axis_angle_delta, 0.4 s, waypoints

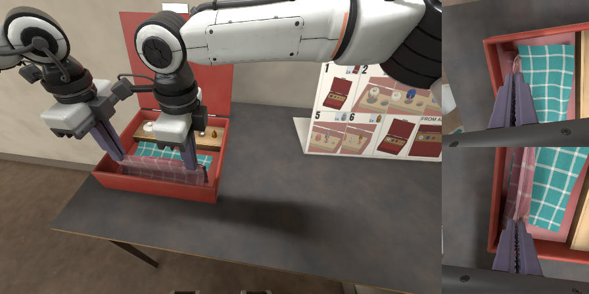R 401 70 107, 0 0 -100, 99 -16 0, 3. L 429 255 107, -1 0 -100, 99 -15 -1, 3. Head 0 48. Camera 149 0 445, 67 0 -74, 0 -100 0

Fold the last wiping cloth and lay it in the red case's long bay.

right position: 3.3 -0.6 -3.5; rotation: 0.02 -1.00 -0.08 0.2; gripper: 0.0
left position: 3.3 -0.4 -3.6; rotation: -0.02 -1.00 0.02 0.2; gripper: 0.3
